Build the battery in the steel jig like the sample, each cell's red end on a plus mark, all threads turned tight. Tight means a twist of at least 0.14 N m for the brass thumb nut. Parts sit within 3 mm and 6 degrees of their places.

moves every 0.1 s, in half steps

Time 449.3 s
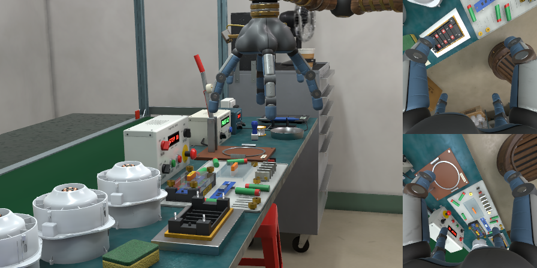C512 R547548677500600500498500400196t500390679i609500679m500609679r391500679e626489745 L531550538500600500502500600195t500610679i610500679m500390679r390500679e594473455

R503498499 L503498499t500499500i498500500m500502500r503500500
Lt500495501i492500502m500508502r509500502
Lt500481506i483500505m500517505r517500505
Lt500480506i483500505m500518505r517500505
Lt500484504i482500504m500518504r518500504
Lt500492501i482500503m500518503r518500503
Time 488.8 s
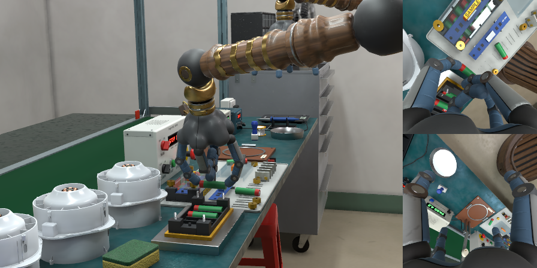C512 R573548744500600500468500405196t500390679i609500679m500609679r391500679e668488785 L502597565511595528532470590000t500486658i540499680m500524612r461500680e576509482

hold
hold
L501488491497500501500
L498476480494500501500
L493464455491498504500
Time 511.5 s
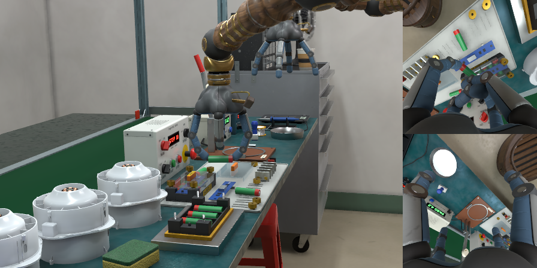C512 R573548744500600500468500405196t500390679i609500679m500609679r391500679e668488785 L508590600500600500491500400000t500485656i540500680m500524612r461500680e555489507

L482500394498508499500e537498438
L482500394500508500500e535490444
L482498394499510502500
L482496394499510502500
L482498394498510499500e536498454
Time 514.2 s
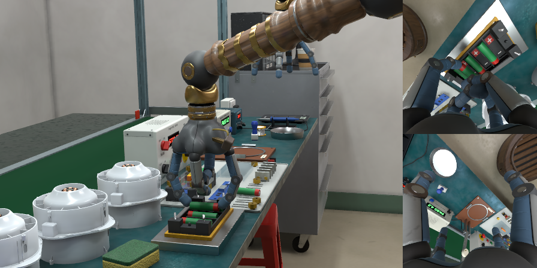C512 R573548744500600500468500405196t500390679i609500679m500609679r391500679e668488785 L497601537500600500469500405000t500485656i540500680m500524612r461500680e577494479

L502508501
L502504501
hold
hold
Lt500498499i503500500r493500500
Lt500499500i506500500r491500500
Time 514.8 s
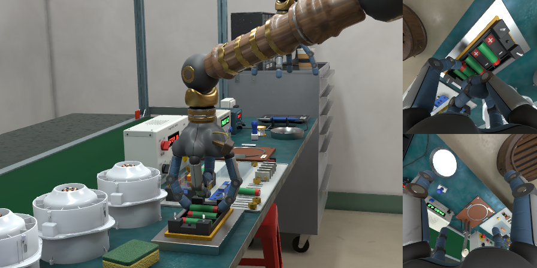C512 R573548744500600500468500405196t500390679i609500679m500609679r391500679e668488785 L497603537500600500469500405000t500485656i540500680m500525612r460500680e577495480

Lt500499501i508500500r492500499
Lt500499501i505500500r494500500
Li501500500r501500500
Li498500500
Lr503500500
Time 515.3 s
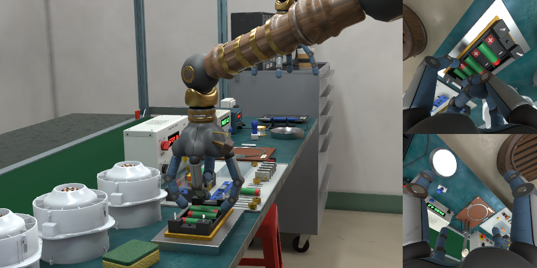C512 R573548744500600500468500405196t500390679i609500679m500609679r391500679e668488785 L497603537500600500469500405000t500487660i546500680m500524612r453500679e576495480

Lt500496495
Li499500499r501500500
Lt500496495
hold
hold
L509498496t500498499i501500500
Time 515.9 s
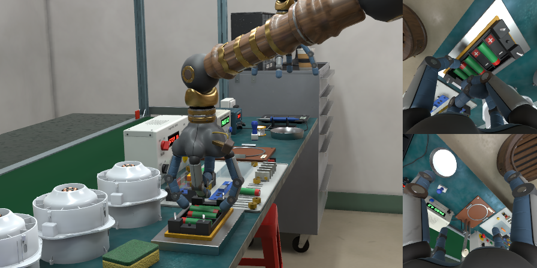C512 R573548744500600500468500405196t500390679i609500679m500609679r391500679e668488785 L497603537500600500469500405000t500485656i544500679m500524612r455500679e576495480

L515498495
L512498496t500499500
Lt500499501
L500494500
L496492502
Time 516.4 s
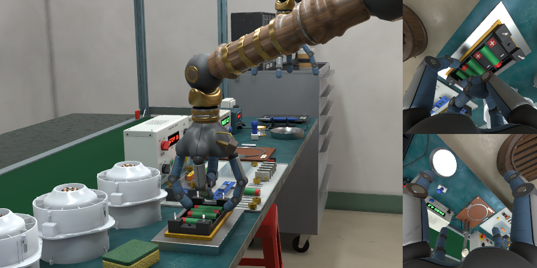C512 R573548744500600500468500405196t500390679i609500679m500609679r391500679e668488785 L499603536500600500469500405000t500486659i545500679m500525612r455500679e578495478

L496492502t500498498
hold
L503498499t500496495
Lt500496495
Lt500496495
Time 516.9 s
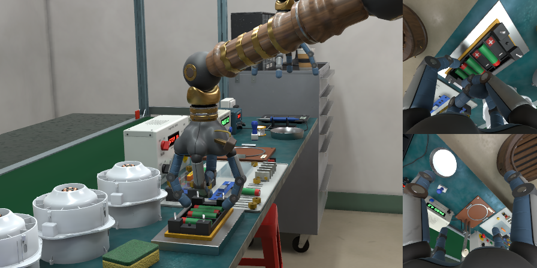C512 R573548744500600500468500405196t500390679i609500679m500609679r391500679e668488785 L498602536500600500469500405000t500486657i545500679m500524612r455500679e578494479

Lt500496496
L502490501t500497497e495490504
L502478501
L504460512501508503500t500498499
L504444531501520506500t500499500
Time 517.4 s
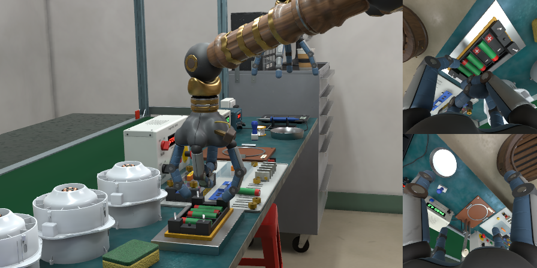C512 R572548744500600500468500405196t500390679i609500679m500609679r391500679e668488785 L498596539499600500465500406000t500485657i545500679m500524612r455500679e578491478

L504450557502530508500t500499500e487472509
L506472584502538511500t500499501e476486520
L506492599503542514500e468502527
L508500604503544514500
L509498602501544513500
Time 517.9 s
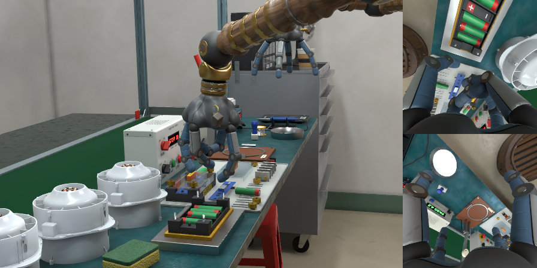C512 R572548744500600500468500405196t500390679i609500679m500609679r391500679e668489785 L499591561489599504436496424000t500486660i545500679m500525612r455500679e573488483

L509498602500544514500t500498498e462506542
L507498601499542516500t500496495
L507498601499542516500
Re492502497 L507498601498542515500t500496495e460504553
Re492504497 L507498601497542517500t500497496e458500559
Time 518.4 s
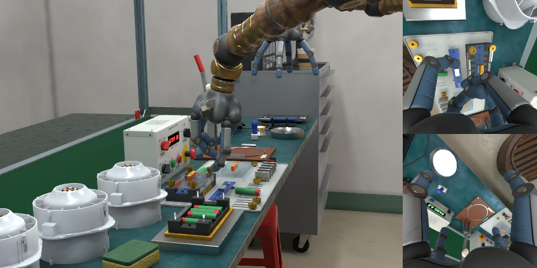C512 R573548744500600500468500405196t500390679i609500679m500609679r391500679e668489785 L500590593477597510410483460000t500485657i545500679m500524612r455500679e562489496

Re492504497 L507498601495542518500e459502562
Re492504497 L508500600495542518500t500498498e461504565
Re492502497 L508498600494542517500t500498499e461502570
L508498600493540519500t500499500e462500575
L505502600493540519500t500499501e463502581
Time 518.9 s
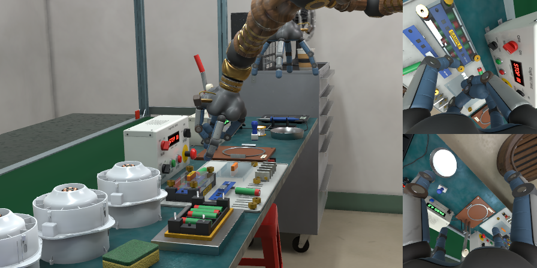C512 R573548744500600500468500405196t500390679i609500679m500609679r391500679e668489785 L501591621466593515406465501000t500485657i545500679m500525612r455500679e551488514

L505508600493540519500t500499501
L501524588490538520500
L495548568490536520500
L491554544492530516500
L491548518495520511500t500496495
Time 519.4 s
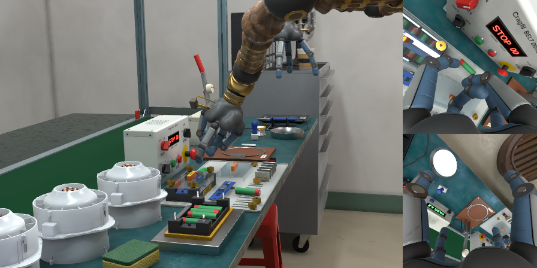C512 R573548744500600500468500405196t500390679i609500679m500609679r391500679e668489785 L499601641457588519419453534000t500487660i545500679m500524612r455500679e545493534

L493534503498510506500
L497516498t500496495
hold
L502500497
Lt500498499
Lt500499500
hold
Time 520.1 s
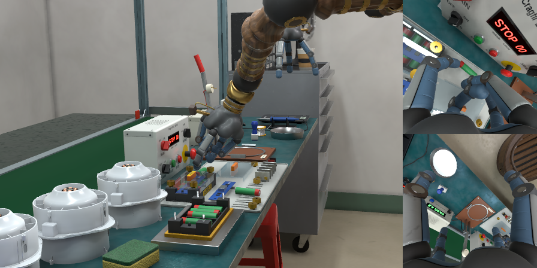C512 R573548744500600500468500405196t500390679i609500679m500609679r391500679e668489785 L498604642456587520420452536000t500485657i545500679m500525612r455500679e544496535

Lt500499501
Lt500498500
L500500496t500496496
hold
Lt500496495
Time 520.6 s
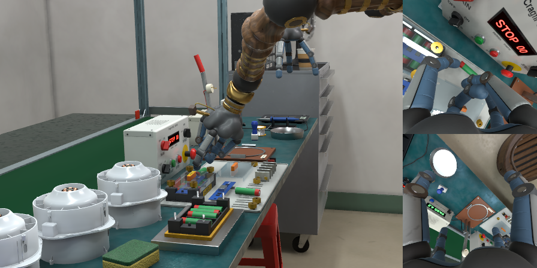C512 R573548744500600500468500405196t500390679i609500679m500609679r391500679e668489785 L498605641456587520420452536000t500485657i545500679m500524612r455500679e544496535

L502498497
Lt500498498
L501500498t500499499
L498508499t500499500
L497518501t500499501
L496520502t500499501
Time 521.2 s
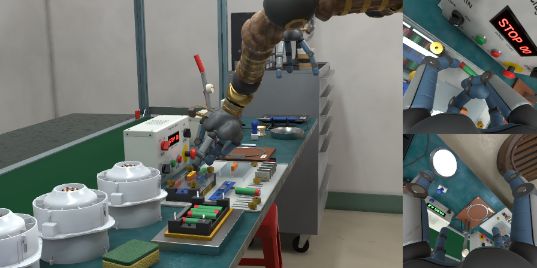C512 R573548744500600500468500405196t500390679i609500679m500609679r391500679e668489785 L498607641456588520420452536000t500486658i545500679m500525612r455500679e544498535

L496518502
L497512501
L500506500
L501502498t500496494
Lt500496495
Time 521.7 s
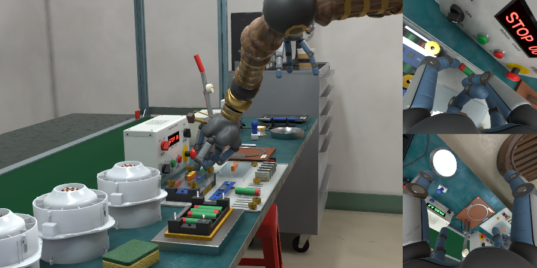C512 R573548744500600500468500405196t500390679i609500679m500609679r391500679e668489785 L497610642456588520420452536000t500487660i545500679m500524612r455500679e544500536

Lt500496495
Lt500497496
Lt500497497i492500500r508500500
Lt500498499
hold
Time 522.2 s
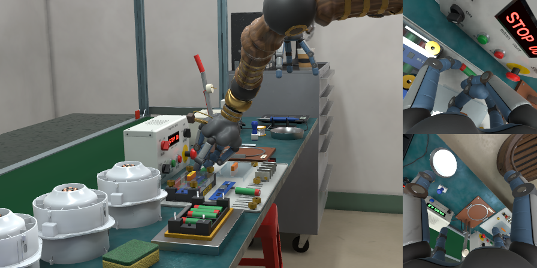C512 R573548744500600500468500405196t500390679i609500679m500609679r391500679e668489785 L497610642456588520420452536000t500484656i541500679m500524612r459500680e544500536

Lt500499500i494500499r506500499
Lt500499500i491500498r509500497
Lt500499501i489500497r512500496
Lt500498500i486500496r513500495
Lt500496496i485500495r515500495
Li484500494r516500494
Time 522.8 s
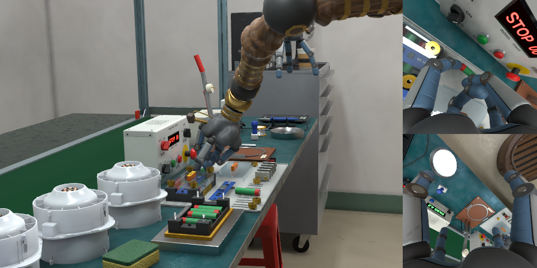C512 R573548744500600500468500405196t500390679i609500679m500609679r391500679e668489785 L497610642456587520420452536000t500486659i539500680m500524612r460500680e544500536

hold
hold
L504488498
L508474495e498476499
L511456490501494498500e499466494
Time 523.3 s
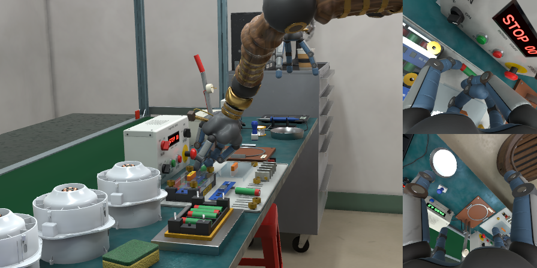C512 R573548744500600500468500405196t500390679i609500679m500609679r391500679e668489785 L497608642456587520420452536000t500485657i539500680m500524611r460500680e544498536

L513444487503490495500e501470487
L511452486504488493500
L507466485504488493500
L505482492
hold
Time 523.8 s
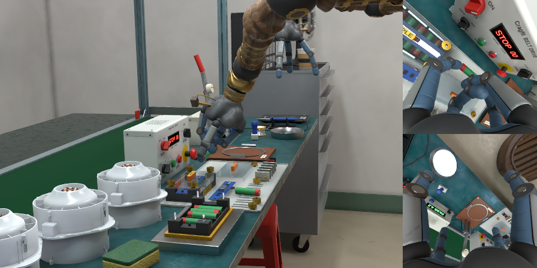C512 R573548744500600500468500405196t500390679i609500679m500609679r391500679e668489785 L500597639458589519415454527000t500485657i539500680m500524612r460500680e545492531

hold
L502488489501496498500
L503474476503488495500
L504466453506480490500
L505464432509474486500
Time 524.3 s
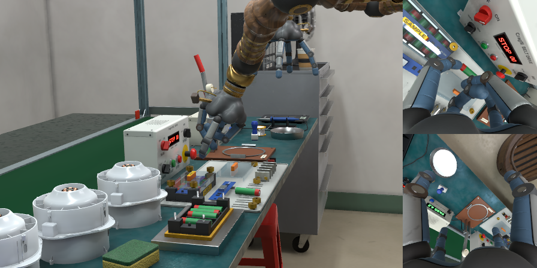C512 R573548744500600500468500405196t500390679i609500679m500609679r391500679e668489785 L500593634460590518411457518000t500485657i539500680m500524611r460500680e547489526

L498474416508470484500
L496488410508468484500e525494438
L494496409508468484500e527498439
L494498409507468485500e527502442
L494500409507466485500e530504445
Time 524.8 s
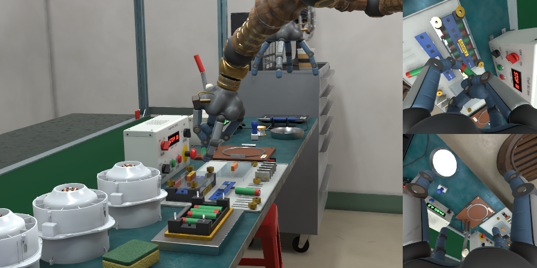C512 R573548744500600500468500405196t500390679i609500679m500609679r391500679e668489785 L499589609469594514405471487000t500485657i539500680m500524612r460500680e555487507

L494500409504466486500
L494498409504466486500
L494498409504468486500
L492498408503468488500e529498457
L493498410503466488500e527496465
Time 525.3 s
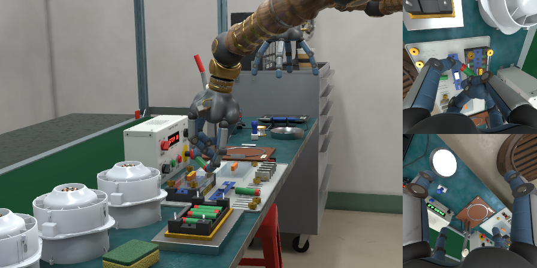C512 R573548744500600500468500405196t500390679i609500679m500609679r391500679e668489785 L498590583478597510412484456000t500485657i539500680m500524611r460500680e565487491

L493498410501466487500e526500467
L494498409501466487500e524502470
L496498410500466488500e525502471
L493498410500466488500e523500474
L493498410499466487500e517500480
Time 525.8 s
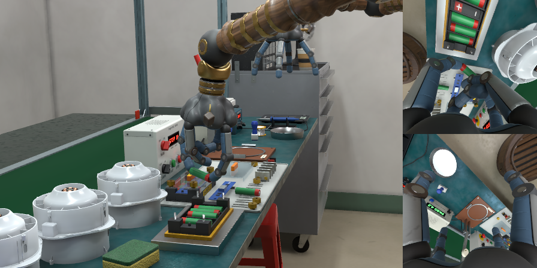C512 R573548744500600500468500405196t500390679i609500679m500609679r391500679e668489785 L496590560486599507428494431000t500485657i539500680m500524612r460500680e574487482

L496498410498466489500e516500482
L496498410498464489500
L494500411498466489500e513500487
L494510416496466491500e507504493
L495522426495468492500e500510500
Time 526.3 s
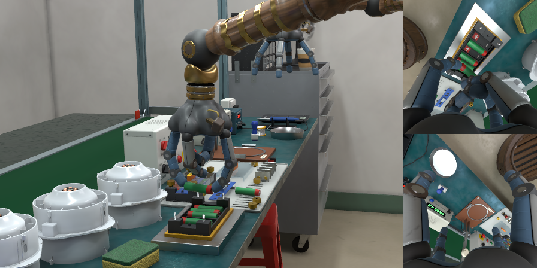C512 R573548744500600500468500405196t500390679i609500679m500609679r391500679e668489785 L495590535496600502455500411000t500485657i539500680m500524611r460500680e580487476

L498534454497476493500
L500536481498484496500
L500524496
L502508501
hold
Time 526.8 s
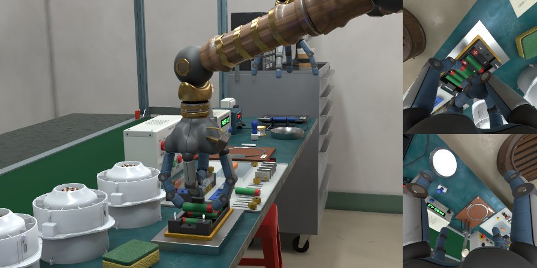C512 R572548744500600500468500405196t500390679i609500679m500609679r391500679e668489785 L494598526500600500470500405000t500485657i539500680m500524612r460500680e579491477

hold
hold
hold
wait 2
L503496502
L502496504
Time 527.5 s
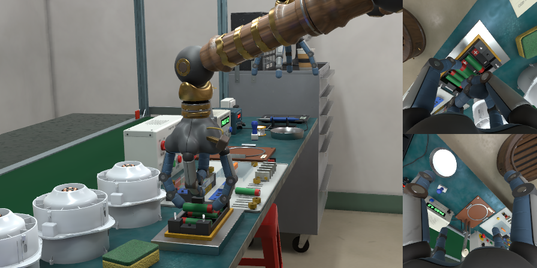C512 R572548744500600500468500405196t500390679i609500679m500609679r391500679e668489785 L494598526500600500470500405000t500485657i539500680m500524612r460500680e579491477

hold
L502498501
hold
L503500499
L503506499
L503512499
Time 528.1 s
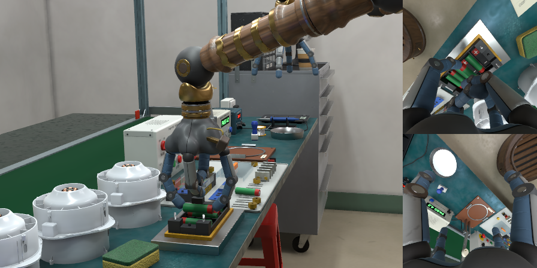C512 R573548744500600500468500405196t500390679i609500679m500609679r391500679e668489785 L494599526500600500470500405000t500485657i539500680m500524612r460500680e579492477

L503516499
L503514499
L502508501
L502504501
hold
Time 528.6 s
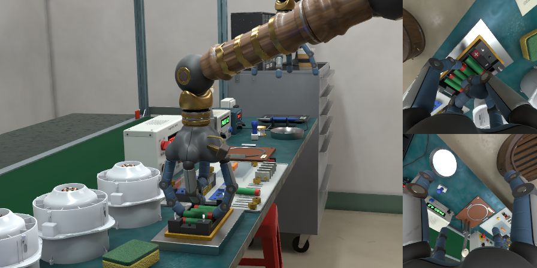C512 R572548744500600500468500405196t500390679i609500679m500609679r391500679e668489785 L494603526500600500470500405000t500485657i539500680m500524612r460500680e579494477

hold
hold
Lt500497497i504500500r496500500
Lt500498498i507500500r493500500
Li508500500r492500500
Lt500499500
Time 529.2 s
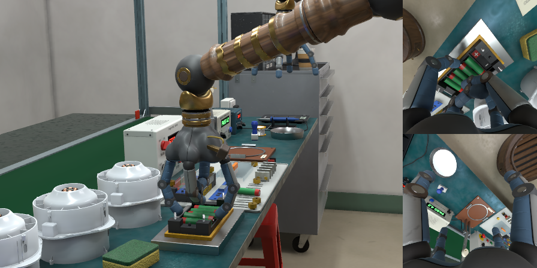C512 R573548744500600500468500405196t500390679i609500679m500609679r391500679e668489785 L494603526500600500470500405000t500485657i546500680m500525612r454500680e579494477

Lt500499500i502500500r501500500
Lt500499501i498500500
Lr503500499
Li498500499
hold
